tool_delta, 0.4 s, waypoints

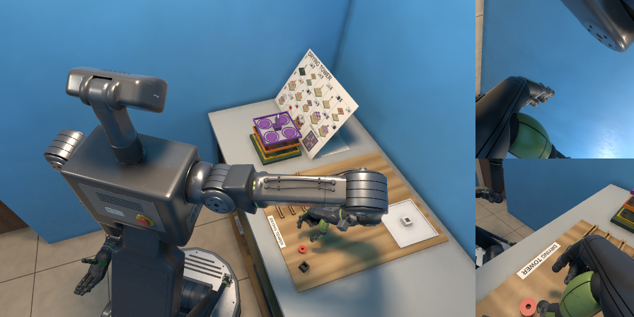R 219 970 483, -38 89 -25, -63 -6 77, 28, tips 15 17 124, 15 76 125, 6 43 74, -10 40 66, -22 39 59. L -579 1153 401, -33 -75 -57, 8 -62 78, 96, tips 15 12 123, 21 -106 124, 4 -106 125, -13 -107 122, -28 -104 102. Base. Camera 1854, -1 77 64, 100 1 0

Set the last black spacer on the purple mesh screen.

R554434545508506499499t500500500i500500500m500501500r500500500l500500500 L500500500500500500500 B500500500
